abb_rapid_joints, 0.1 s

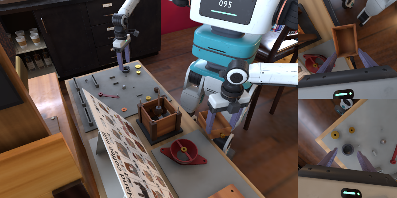R joints 93 109 -115 122 -104 71 -95, 242 -486 838, 0 -1 -100, 94 34 0, 82. L joints 82 43 -100 116 -101 80 -55, 381 163 856, -1 1 -100, -77 63 1, 86. Torso joints 386. Base. Camera 933 272 1455, -57 -48 -66, -62 78 -3
T_ROB_R: MoveAbsJ [92.6,109.5,-115.5,122.2,-104.0,71.1,-94.6], vmax, fine, tool0;
T_ROB_R: g_MoveTo 81.9;
T_ROB_L: MoveAbsJ [82.3,43.3,-99.6,116.3,-101.4,79.7,-54.7], vmax, fine, tool0;
T_ROB_L: g_MoveTo 86.4;
Set_torso [386.1];
Set_base [0.0,0.0,0.0];

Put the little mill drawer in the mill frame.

T_ROB_L: MoveAbsJ [81.1,42.7,-98.9,118.7,-102.3,80.1,-42.2], vmax, fine, tool0;
T_ROB_L: g_MoveTo 76.4;
